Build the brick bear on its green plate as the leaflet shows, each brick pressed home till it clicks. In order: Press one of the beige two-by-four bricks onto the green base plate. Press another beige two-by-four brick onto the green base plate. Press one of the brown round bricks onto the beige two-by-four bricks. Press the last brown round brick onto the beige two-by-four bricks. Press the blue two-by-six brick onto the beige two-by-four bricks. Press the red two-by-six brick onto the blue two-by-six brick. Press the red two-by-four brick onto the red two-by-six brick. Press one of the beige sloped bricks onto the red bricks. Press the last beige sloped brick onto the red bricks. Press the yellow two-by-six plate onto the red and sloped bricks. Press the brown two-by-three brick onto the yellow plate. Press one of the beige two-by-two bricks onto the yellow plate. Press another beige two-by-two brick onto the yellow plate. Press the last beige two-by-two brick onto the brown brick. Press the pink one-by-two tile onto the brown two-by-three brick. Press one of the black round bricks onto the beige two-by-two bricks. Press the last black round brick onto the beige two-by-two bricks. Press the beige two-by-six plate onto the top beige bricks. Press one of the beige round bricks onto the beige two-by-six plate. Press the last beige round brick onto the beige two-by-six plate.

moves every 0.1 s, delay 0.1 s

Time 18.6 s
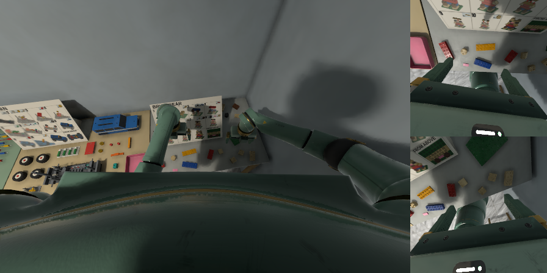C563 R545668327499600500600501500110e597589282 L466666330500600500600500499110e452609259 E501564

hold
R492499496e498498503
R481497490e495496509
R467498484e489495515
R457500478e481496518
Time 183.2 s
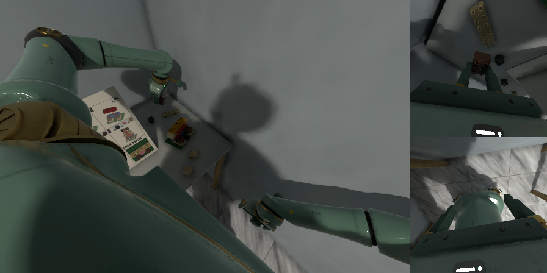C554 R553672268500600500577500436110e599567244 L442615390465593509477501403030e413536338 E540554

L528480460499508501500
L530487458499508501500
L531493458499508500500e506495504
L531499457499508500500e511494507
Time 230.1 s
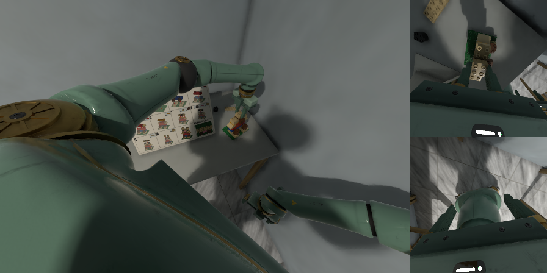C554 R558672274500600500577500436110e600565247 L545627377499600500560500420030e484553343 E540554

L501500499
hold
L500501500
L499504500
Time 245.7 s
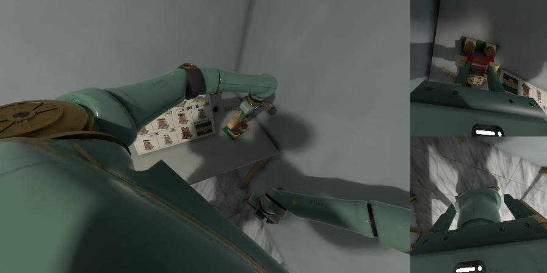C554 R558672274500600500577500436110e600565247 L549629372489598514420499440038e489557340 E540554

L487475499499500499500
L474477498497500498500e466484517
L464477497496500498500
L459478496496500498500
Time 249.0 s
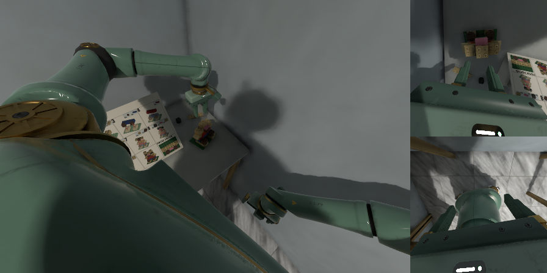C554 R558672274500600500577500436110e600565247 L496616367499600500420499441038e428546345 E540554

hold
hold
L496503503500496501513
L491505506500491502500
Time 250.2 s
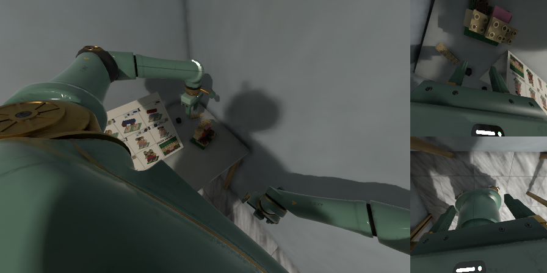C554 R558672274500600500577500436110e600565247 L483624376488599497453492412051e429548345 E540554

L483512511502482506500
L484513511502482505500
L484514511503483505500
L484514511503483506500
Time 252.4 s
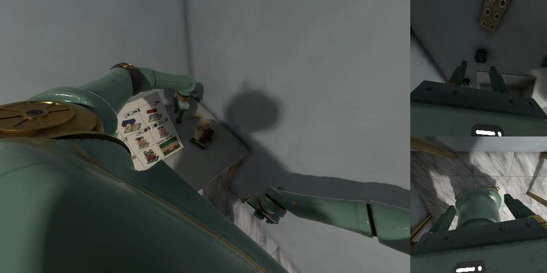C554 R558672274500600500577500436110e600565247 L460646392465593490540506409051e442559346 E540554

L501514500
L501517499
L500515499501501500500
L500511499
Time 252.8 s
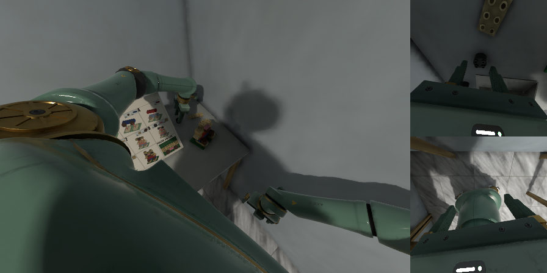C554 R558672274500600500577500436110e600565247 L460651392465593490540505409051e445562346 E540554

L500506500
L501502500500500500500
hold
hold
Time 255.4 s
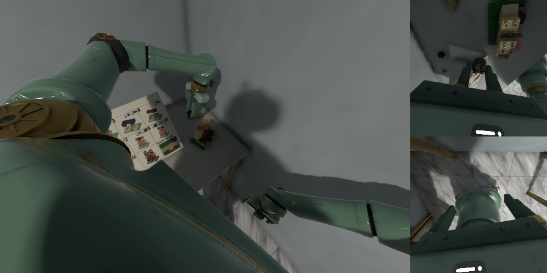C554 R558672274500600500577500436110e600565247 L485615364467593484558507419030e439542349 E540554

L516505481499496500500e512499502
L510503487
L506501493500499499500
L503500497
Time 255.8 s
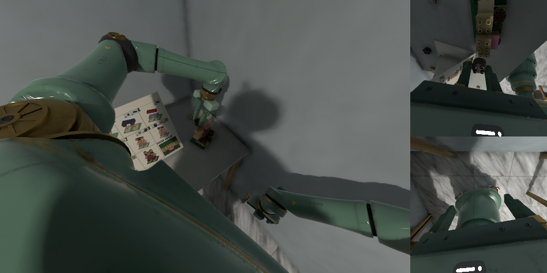C554 R558672274500600500577500436110e600565247 L493617356467593482562507422030e444542350 E540554

hold
hold
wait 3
L499504499500501500500
L499508499500502499500
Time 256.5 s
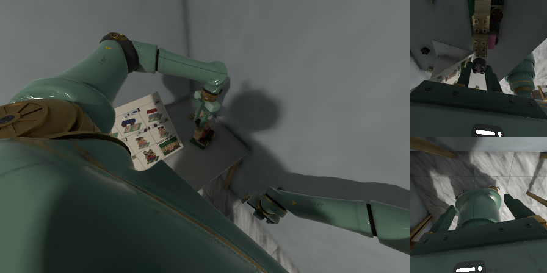C554 R558672274500600500577500436110e600565247 L494618355468593482563506422030e444542350 E540554

L499512499
L499514500
L500512500500500500500
L501508501
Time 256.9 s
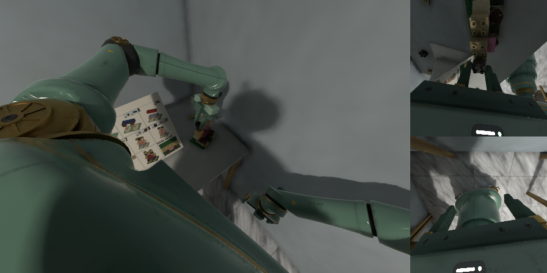C554 R558672274500600500577500436110e600565247 L493621355468593482561506421030e445545350 E540554

L502505501
L501504500
L499503500
L499502500
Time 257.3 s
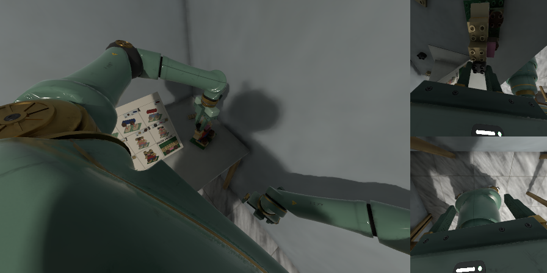C554 R558672274500600500577500436110e600565247 L494625355468593482561506421030e446547350 E540554

L500502500
L500502499
L500504499
L499507499
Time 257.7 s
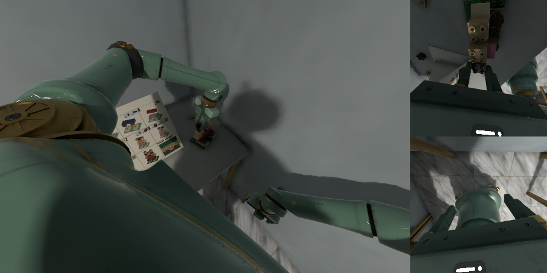C554 R558672274500600500577500436110e600565247 L494626355468593482561506421030e446547350 E540554

L499508499
hold
L499503499
L500501499
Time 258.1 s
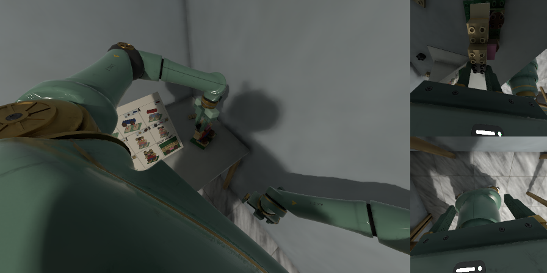C554 R558672274500600500577500436110e600565247 L494627356468593482561506421030e446548350 E540554

L500500499
hold
hold
L500500500500500500515
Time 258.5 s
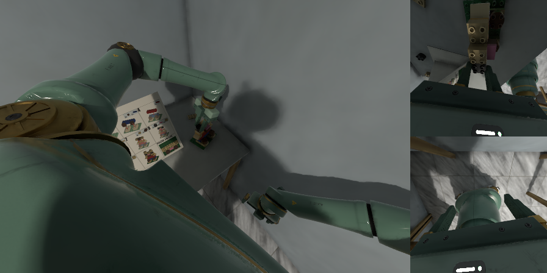C554 R558672274500600500577500436110e600565247 L494627355468593482561506421030e446547350 E540554

L500500500500500500513
hold
hold
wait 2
L500488499
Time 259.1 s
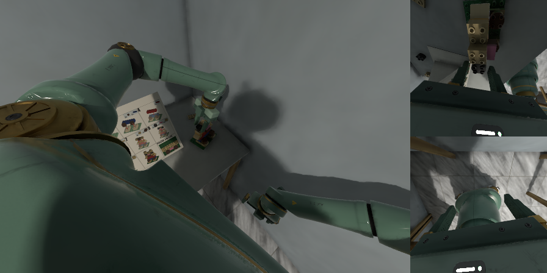C554 R558672274500600500577500436110e600565247 L494627355468593482561506421043e446548350 E540554

L498476500500500500508
L489468503502498499500
L478465505503496498500
L470461507503495496500
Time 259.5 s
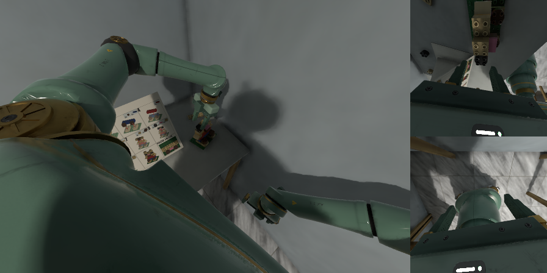C554 R557672274500600500577500436110e600565247 L492619356469593483562506422051e442543350 E540554

L467458508503494496500
L466456508504494496500
L466457508504494497500
L465457509504494496500
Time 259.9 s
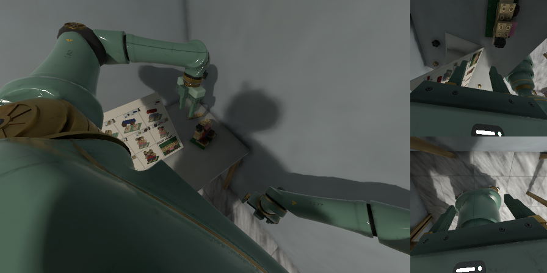C554 R558672274500600500577500436110e600565247 L481604359475596485568506427051e425536345 E540554

L464458509504494496500
L461461510503495496500
L458465510503495496500
L453473512503494496500
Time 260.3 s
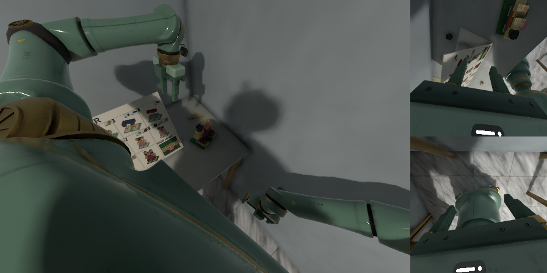C554 R558672274500600500577500436110e600565247 L466587362483598490574506433051e409533335 E540554

L449481513504494496500
L446490513504494496500
L445497513503494496500
L445503514503494496500e480514473
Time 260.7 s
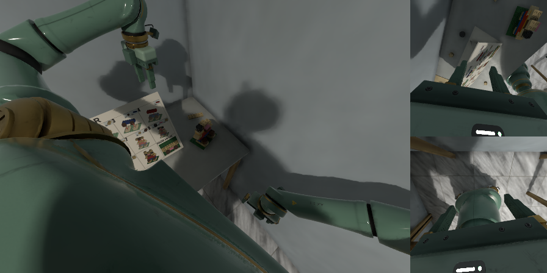C554 R558672274500600500577500436110e600565247 L447577367490599494579504439051e396537324 E540554

L446505514503495496500e484516475
L452506512503495496500e488516479
L461508510503496497500
L479516508
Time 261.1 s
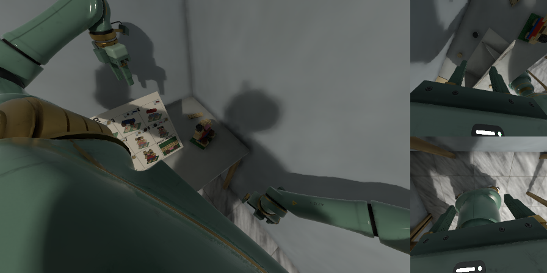C554 R558672274500600500577500436110e600564247 L424577372498600497584501446051e389542313 E540554

L496526508
L507536510
L509544512e505508506
L509548513
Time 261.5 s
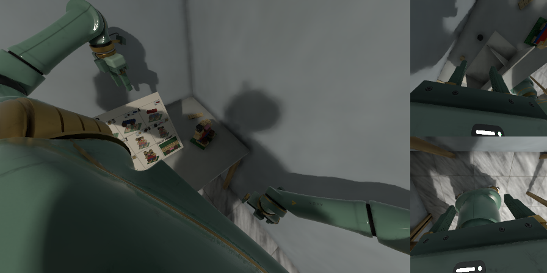C554 R558673274500600500577500436110e600565247 L418586376500600499586500448051e389546312 E540554

L510549513
L509549511
L508549510e510486517
L506549509e513483520
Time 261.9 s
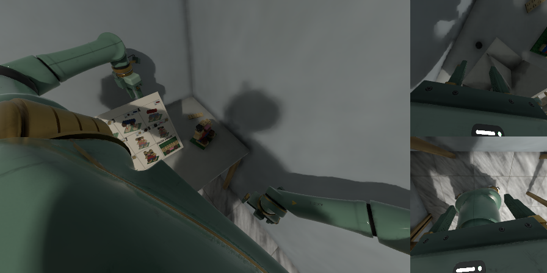C554 R558672274500600500577500436110e600565247 L422609382499600498586500448051e392545317 E540554

L505550507e517487522
L503551503
L500550499
L497543497e515505513
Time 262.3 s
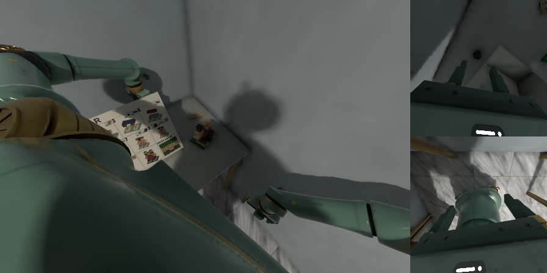C554 R558672274500600500577500436110e600565247 L424630384499600499586500448051e399540327 E540554

L496534496e511509508
L497523496
L498513496
L499507498
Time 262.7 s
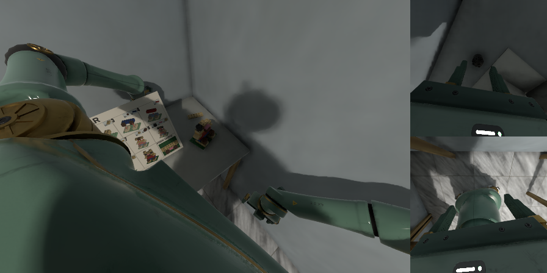C554 R557672274500600500577500436110e600564247 L423644383499600499586500448051e404542332 E540554

L499503499
hold
L500500499
hold
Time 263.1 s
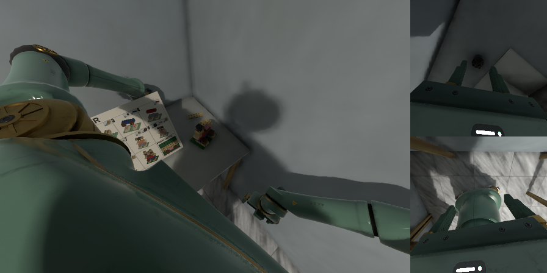C554 R557672274500600500577500436110e600565247 L422646382499600499586500448051e405542332 E540554

hold
hold
L499508500
L499516500e507509503
L499518499e508510504
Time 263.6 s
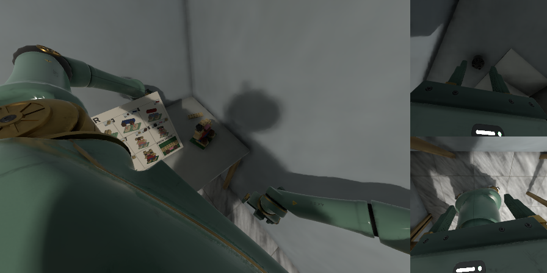C554 R558672274500600500577500436110e600565247 L422649382499600499586500448051e406543333 E540554

L498516498
L501510500
L500506500
hold
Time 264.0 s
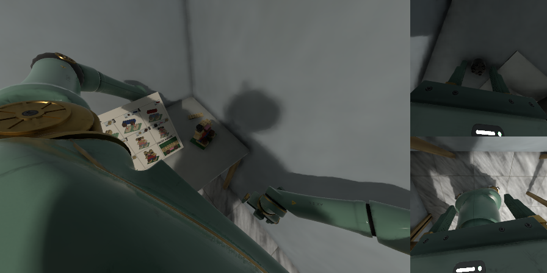C554 R558673274500600500577500436110e600565247 L422655382499600499586500448051e409547335 E540554

hold
hold
L500499500500500500460
L500500500500500500460
L500500500501500500460
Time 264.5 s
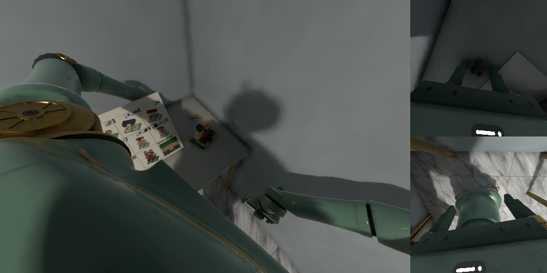C554 R558673274500600500577500436110e600565247 L422656382499600499586500448051e410548335 E540554

L500499499501500500490
L500500499500500500490
L500500500500500500490
hold
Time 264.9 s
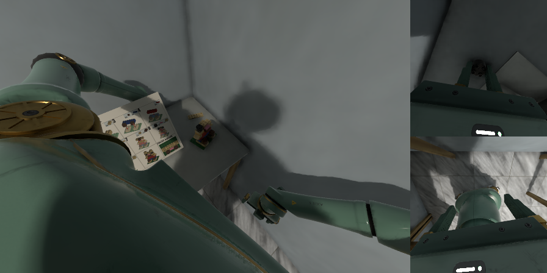C554 R558673274500600500577500436110e600565247 L422656382499600500586501448030e409547335 E540554

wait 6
L500500500
hold
hold
L500485500
L501471501
L506465506
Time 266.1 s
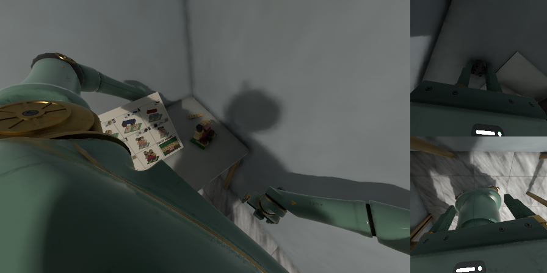C554 R558673274500600500577500436110e600565247 L422655382499600500586501448030e408547334 E540554

L512468512
L516466516
L517462515
L517458511
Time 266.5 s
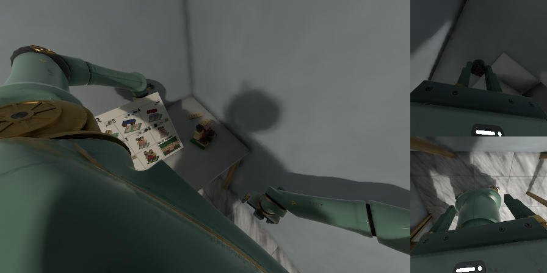C554 R558673274500600500577500436110e600565247 L427640387499600500586501448030e405542332 E540554

L517457508
L516457506
L516457503
L513461500
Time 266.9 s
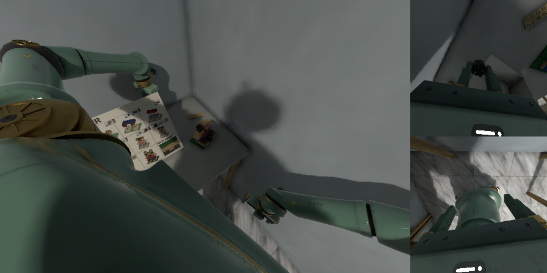C554 R558673274500600500577500436110e600565247 L433622391499600501586501448030e403540331 E540554

L513468498499499500500
L518481495
L527495491499498500500
L538501488500497500500
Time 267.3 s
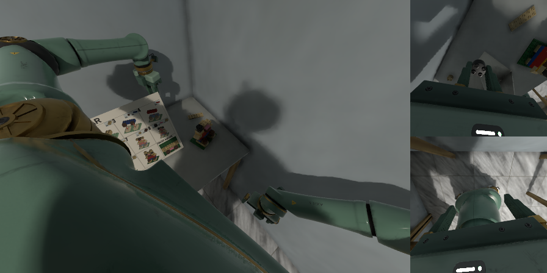C554 R558673274500600500577500436110e600565247 L440609390499600500586500449030e403538331 E540554

L546502485500497500500
L549503483500497499500e516497514
L549505482500497499500
L549505483500496499500
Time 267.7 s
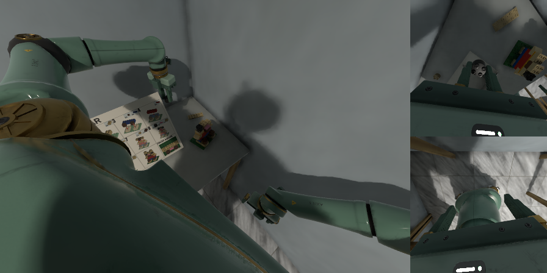C554 R558673274500600500577500436110e600565247 L457610385499600500588501453030e408538335 E540554

L549507483499496500500
L549508483500497500500
L548509483500497500500
L548510483500497499500
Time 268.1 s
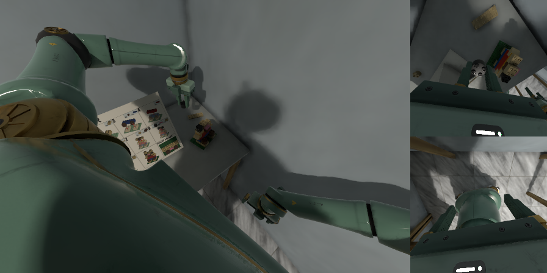C554 R558672274500600500577500436110e600565247 L478613378499600500591501458030e419537342 E540554

L547510484500497499500
L540509486500497499500
L532507489
L522505492500498500500e520499505
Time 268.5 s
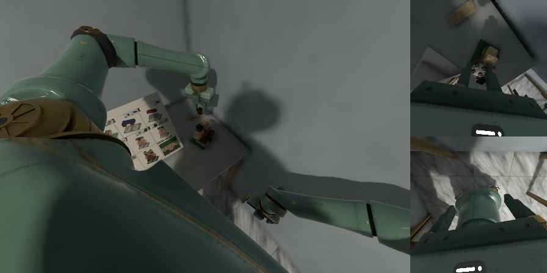C554 R558672274500600500577500436110e600565247 L497617372499600500592501462030e433539348 E540554

L514503495
L507501497
L502501498
hold
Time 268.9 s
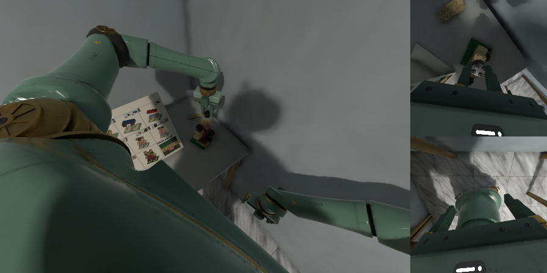C554 R558673274500600500577500436110e600565247 L504619369499600500593501464030e439539349 E540554

L500500500
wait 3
L500503499
L500507498
L500512499
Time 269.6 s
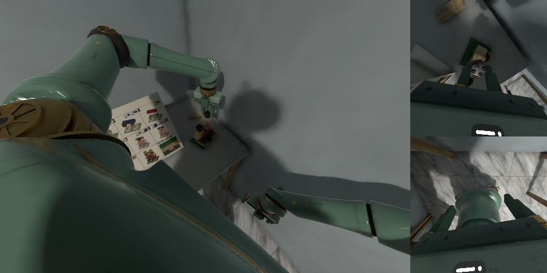C554 R558673274500600500577500436110e600565247 L504620369499600500593501463030e440539349 E540554

L500514500
L499511499501500499500
L498507497
L498505497
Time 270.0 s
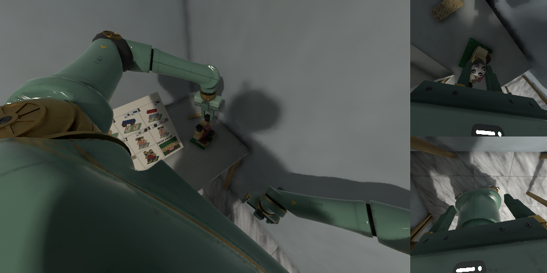C554 R558673274500600500577500436110e600565247 L504625369500600500593500463030e441542349 E540554

L499505498
L500503500
L500502500
L500501500
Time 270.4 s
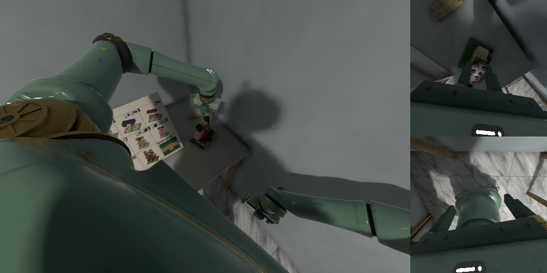C554 R558673274500600500577500436110e600565247 L504627368500600500593500464030e440543349 E540554

L500502500
L500504500
L500507500
L500508500
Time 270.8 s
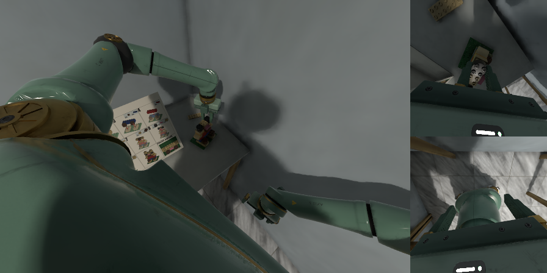C554 R558673274500600500577500436110e600565247 L504628369500600501593500463030e441543349 E540554

hold
L499503500
L499501500
L500500500
